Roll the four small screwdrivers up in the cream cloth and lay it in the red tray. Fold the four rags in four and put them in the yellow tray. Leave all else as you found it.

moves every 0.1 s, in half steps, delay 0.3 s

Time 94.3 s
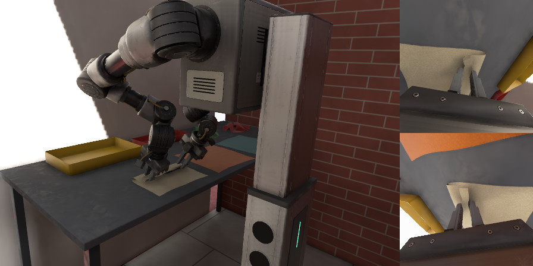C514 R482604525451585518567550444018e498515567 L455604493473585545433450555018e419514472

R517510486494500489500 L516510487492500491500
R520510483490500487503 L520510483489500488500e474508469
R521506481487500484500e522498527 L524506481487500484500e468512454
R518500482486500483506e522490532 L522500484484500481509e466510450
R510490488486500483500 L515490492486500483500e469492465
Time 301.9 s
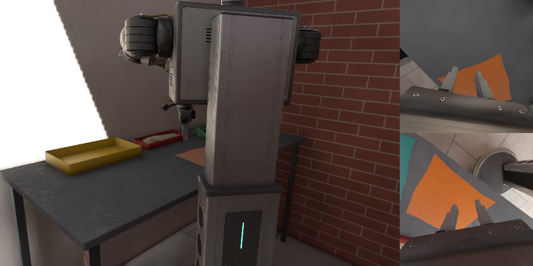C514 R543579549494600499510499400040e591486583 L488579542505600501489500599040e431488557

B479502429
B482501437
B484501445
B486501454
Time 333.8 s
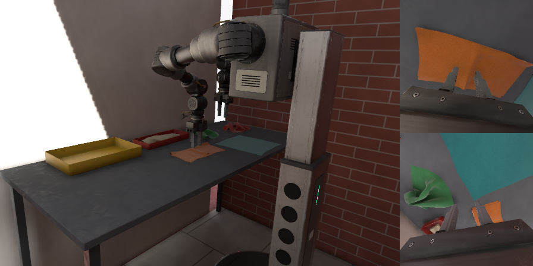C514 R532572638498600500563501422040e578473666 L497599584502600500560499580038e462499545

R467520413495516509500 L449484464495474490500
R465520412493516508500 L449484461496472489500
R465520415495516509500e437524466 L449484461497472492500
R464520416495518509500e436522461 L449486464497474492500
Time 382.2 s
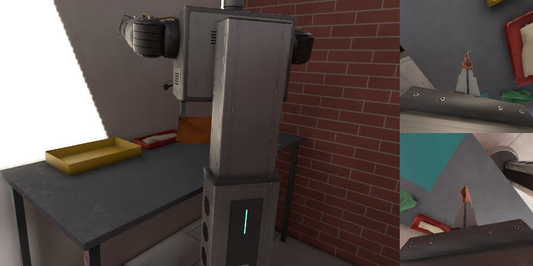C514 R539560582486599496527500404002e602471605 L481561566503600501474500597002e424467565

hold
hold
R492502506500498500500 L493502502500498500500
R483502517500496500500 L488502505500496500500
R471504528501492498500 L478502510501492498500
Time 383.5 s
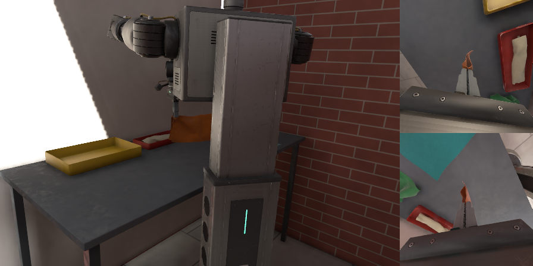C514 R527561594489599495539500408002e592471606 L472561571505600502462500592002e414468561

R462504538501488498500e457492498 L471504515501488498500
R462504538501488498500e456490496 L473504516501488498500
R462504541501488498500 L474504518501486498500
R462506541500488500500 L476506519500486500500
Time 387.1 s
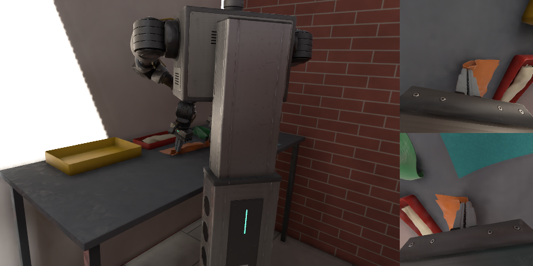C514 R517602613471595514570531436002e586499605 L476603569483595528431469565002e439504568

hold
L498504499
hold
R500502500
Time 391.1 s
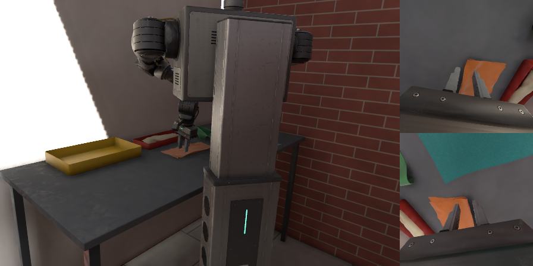C514 R526598607479597507572521434030e590494606 L482598561490597521428479566030e442500570

R489476482490530494507 L471478549492532491507
R489474480488534492500 L467474554489536491500e415456477
R489474480490536494503 L470474553489536491500e432454478
R489478480490536497500 L474476552491536492500e446462480
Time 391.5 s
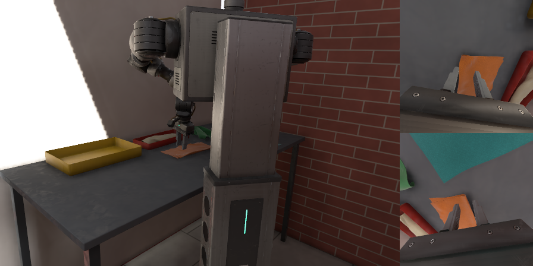C514 R524594605483598506561516422037e587492606 L478594568497598517439485578038e429495567

R487480478490538497500 L477480551492538493505
R486484477491538498500 L484484549495540493500
R481488476493538499505 L487486549495540493500
R480492475493538502500 L491490545497538495500
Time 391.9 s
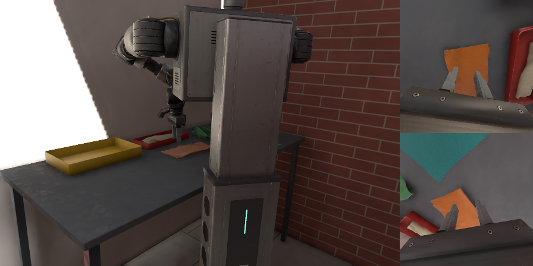C514 R522589602486599503543509410040e584490606 L473590577505599511457493590043e419489564

R478494476495538503500 L496492544497538495505
R480496477495538503500e483504498 L500496543497538497500
R480496477497536503505e480500499 L502498541497538497500
R477498478497538503500 L503498539498538496500
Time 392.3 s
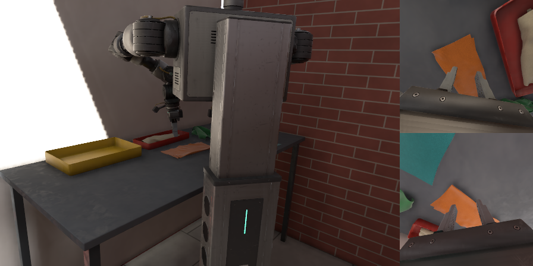C514 R518587597487599502517504402045e581490606 L471587586512599505482497598048e415486562

R476500479497538503500 L503498537498538496505
R474502481497538503500 L507502532498538496500
R475502483499538504504 L509504529497538497500
R473504485500538503500 L512504526498538496500e538490517
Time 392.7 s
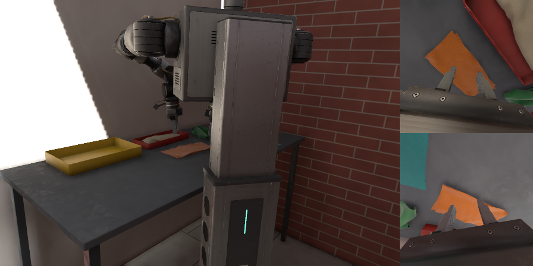C514 R514586592485599503490502401050e577491606 L471586595515599499509500600053e419484564

R473506485500538503503 L514504523500538497504
R472508486502538504500 L514506520500538497500
R472508486502538504500 L516508522500538497503
R474508488502538504500 L516508522498538496500
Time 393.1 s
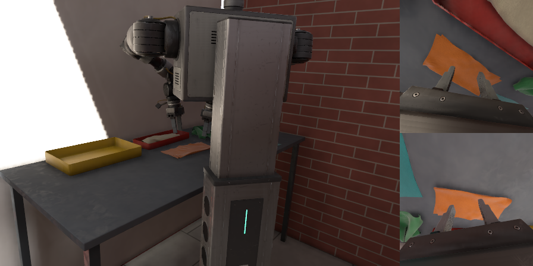C514 R509586589485599507464501407057e572494605 L473586601516598493536501593057e426483567

R475506489502536504503e461504490 L517508520498538499500e546514511
R482506493502528501500 L512508513498528499500
R487504494502518501500 L509506508498518499500
R493504496500508500500
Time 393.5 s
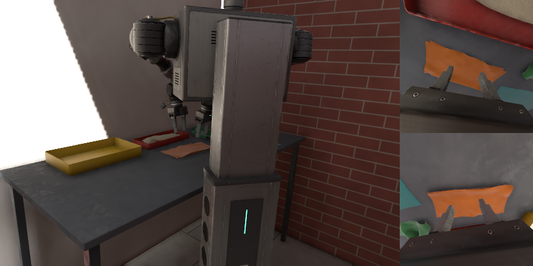C514 R503587586484598512441500420060e565497603 L477587605516598488559500580060e435483570

hold
hold
hold
R500512500 L501512498503500503503
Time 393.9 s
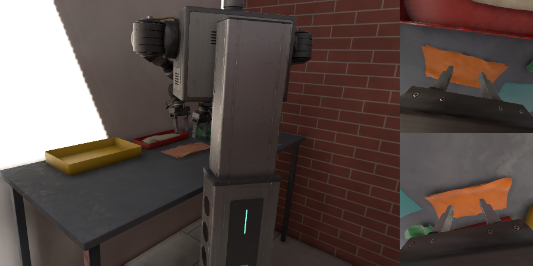C514 R501588585485598514432500427060e561498602 L478588606515598485568501573060e440485571

R499522502502500501505 L503524497505500504506
R499538502503500503500 L507538492508500507500
R496546502503500503508 L509546492509502508503
R496552502502500504500 L511552491511502509500e510538501
R495552503502500504500 L509554492509500511500e511546496
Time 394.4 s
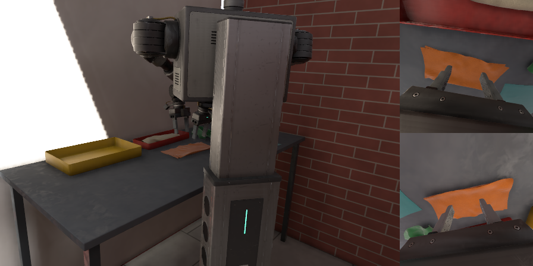C514 R500590586485598514432500427061e561501602 L478591606513598487568500573066e441487571

R497552503 L505552494508500509500e512540495
R496548502502500501500 L504550495506500505500
R497538500 L501540496
R500524500502502501503 L501526498
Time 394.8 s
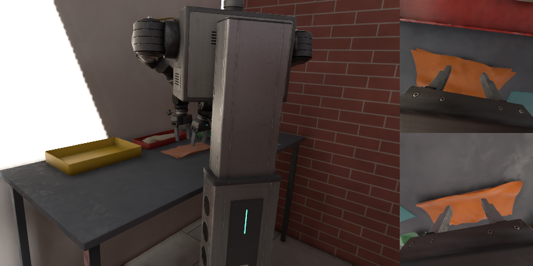C514 R500599586483597516432500427068e562507600 L480599605508599493569500573069e443493571

R500512500
hold
R500502500500500500497
hold
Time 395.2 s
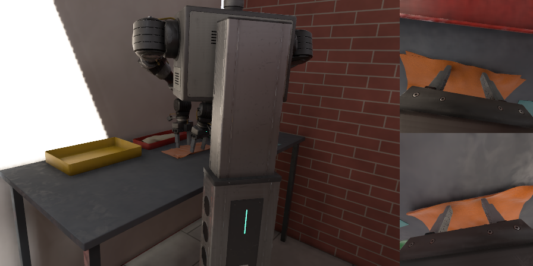C514 R499607586482597517431500427069e562513598 L481607604505600496569500573069e445500571

hold
hold
hold
L500504500
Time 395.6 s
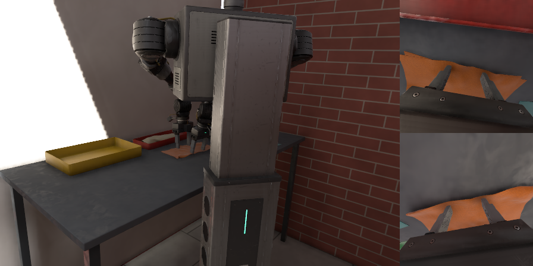C514 R499607586482597517431500427068e562513598 L481607604505600496569500573069e445499570

R500504500 L500506500
R498508499500500500503 L500508500
R498508499 L500510500
R499508502500500500495 L501510498500500500494
R499508502
R499510502
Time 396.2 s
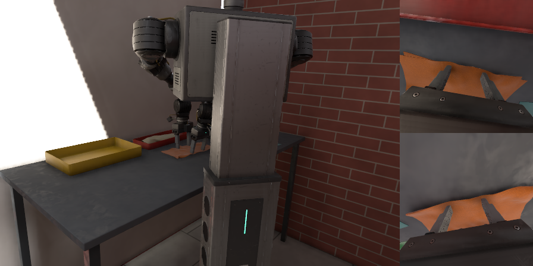C514 R499607586482597517431500427068e562513598 L481608604505600496568500573069e445500570

L500508500
hold
L500510500
R500508503500498500493 L500510500500500500494
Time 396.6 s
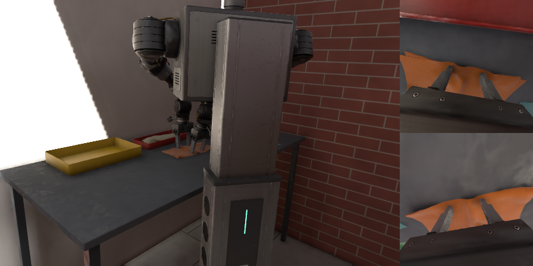C514 R499608586482597517431500427063e561513598 L481608604505600496568500573063e446500570

hold
L500508500
hold
R502508501500500500494 L500508500498500499493
L500510500
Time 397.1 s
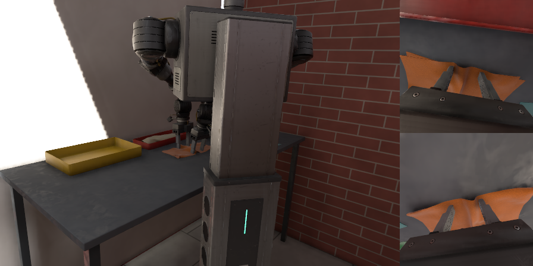C514 R499608586482597517432500427056e562513598 L481608604505600496568500573057e446500570

hold
hold
R502510501498500499493 L500508500500502500494
hold
hold
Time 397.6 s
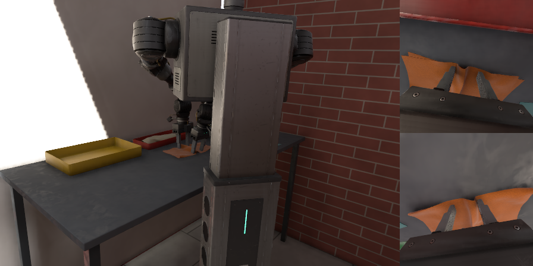C514 R499608586482597517432500427050e562513598 L481608604505600496568500573050e446500570

R500508500500500500500 L500510497
R500508500500500500494 L498510499500500500493
hold
R502510501 L500510500
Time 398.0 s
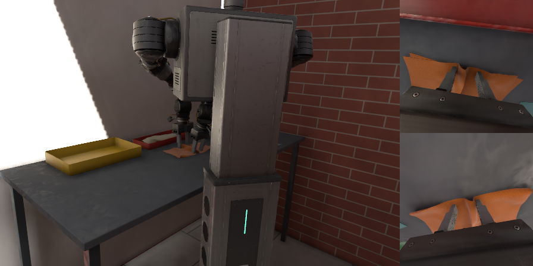C514 R499608586482597517432500427044e562513598 L481608604505600496569500573045e446500570

L500508500
R502508501500500500493 L500508500498500499494
L500510500
R500510500
L500510500500500500500
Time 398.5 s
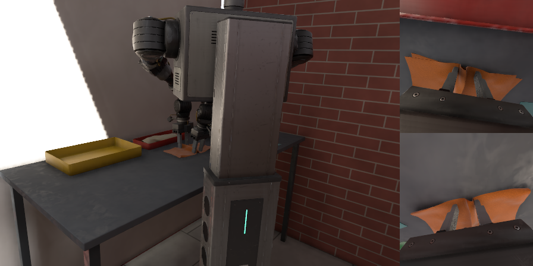C514 R499608586482597517432500427032e562514598 L481608604505600496569500573032e446500570

R500510500498500499493 L500510500500500500493
hold
R502508501
hold
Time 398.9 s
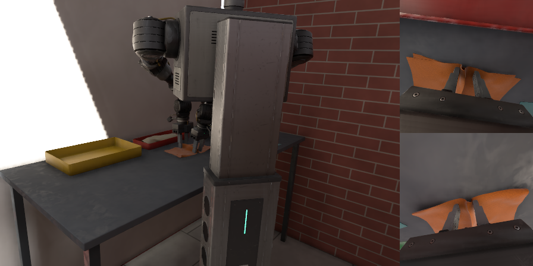C514 R499608586482597517432500427025e562514598 L481608604505600496569500573026e446500570

R502510501500500500494 L500508500500500500493
hold
L500510500
R500508500
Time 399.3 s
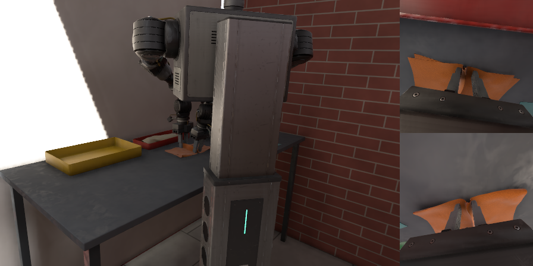C514 R499608586482597517431500427019e562514598 L481608604505600496569500573019e446500570

R500508500500500500493 L500510500498500499493
hold
R502510501
hold
R502510501498500499494 L498508499500500500494
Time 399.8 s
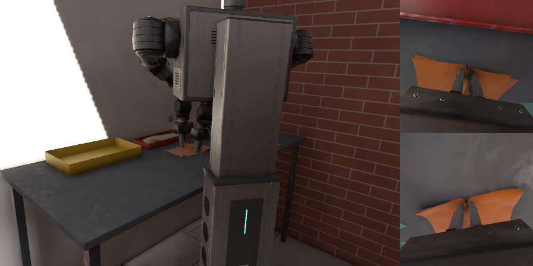C514 R499608586482597517431500427013e562514598 L481608604505600496569500573013e446500570

R502508501498500499494 L498510499500500500494
L500510500
R502510501
hold
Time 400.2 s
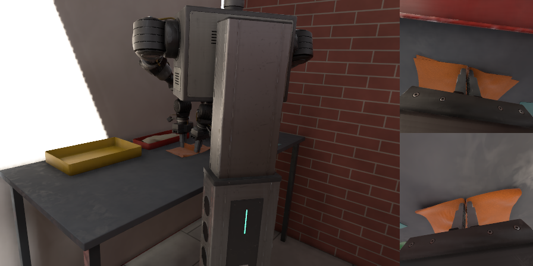C514 R499608586482597517431500427006e562514598 L481608604505600496569500573005e446500570

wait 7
R502508501 L500508500
hold
L500510500
R502510501
hold
hold
hold
hold
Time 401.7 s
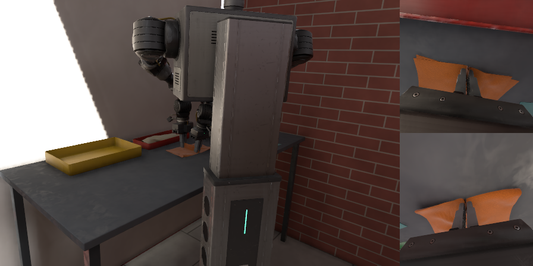C514 R499608586482597517431500427005e562514598 L481608604505600496568500573005e446500570

hold
R502508501 L500508500
hold
R502510501 L500510500
hold
hold
hold
hold
hold
R502508501
L500508500
R502510501
L500510500
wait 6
R502508501 L500508500
hold
R502510501 L500510500
hold
hold
hold
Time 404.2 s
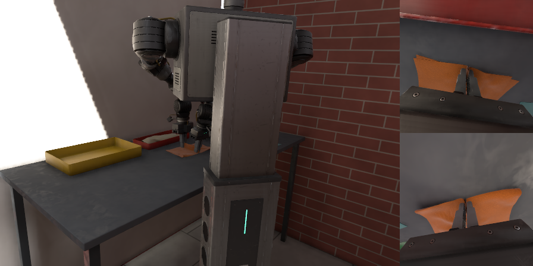C514 R499608586482597517431500427005e562514598 L481608604505600496568500573005e446500570

hold
hold
hold
R502508501
L500508500
R502510501
L500510500
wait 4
R502506501 L500508500
L500506500
R502504501 L500504500
hold
R502504501500500500495
hold
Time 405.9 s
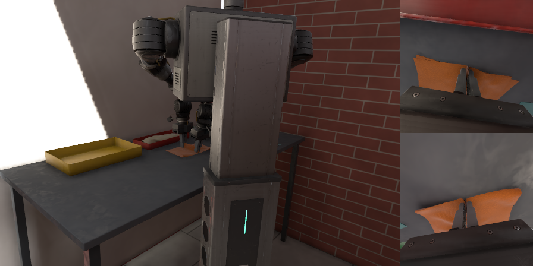C514 R499608586482597517431500427005e562514598 L481608604505600496569500573005e445500570

hold
hold
hold
R502494501 L500496500
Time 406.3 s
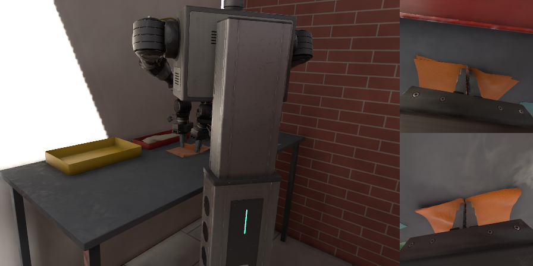C514 R499608586482597517431500427003e562514598 L481608604505600496569500573005e445500570

R502484501 L500486500
R500472500 L500472500
R498464499 L500462500
R498458499 L502458501
R500458500 L500460500
